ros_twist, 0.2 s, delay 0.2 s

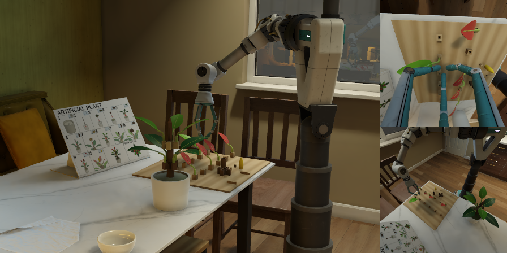R 291 -633 112, 7 22 -97, -44 88 17, 15, tips 0 -14 199, 12 7 199, -12 7 199. Base. Camera 656 1736 698, -13 -97 -22, -99 13 1

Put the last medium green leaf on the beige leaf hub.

twist: {linear: {x: 0.003, y: -0.001, z: -0.004}, angular: {x: 0.00, y: 0.00, z: 0.00}}
gripper: {position: 0.015}
thumb: {thumb_x: 0.000, thumb_y: 0.000, thumb_z: 0.000}
index: {index_x: 0.000, index_y: 0.000, index_z: 0.000}
middle: {middle_x: 0.000, middle_y: 0.000, middle_z: 0.000}
cmd_vel: {linear: {x: 0.000, y: 0.000}, angular: {z: 0.00}}
